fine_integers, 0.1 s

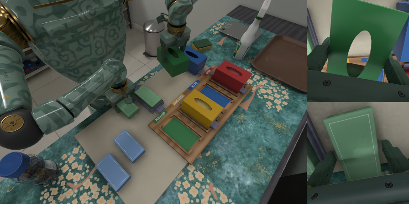R 340 -50 38, 0 0 -100, 1 -100 0, 79. L 374 224 163, -1 0 -100, 28 96 -1, 82. Base. Camera 701 -209 609, -41 38 -83, 71 71 -2
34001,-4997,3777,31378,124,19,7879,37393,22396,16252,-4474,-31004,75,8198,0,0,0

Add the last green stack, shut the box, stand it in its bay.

33968,-4935,3465,31394,129,39,7879,37394,22409,16262,-4473,-31002,77,7205,3,12,2
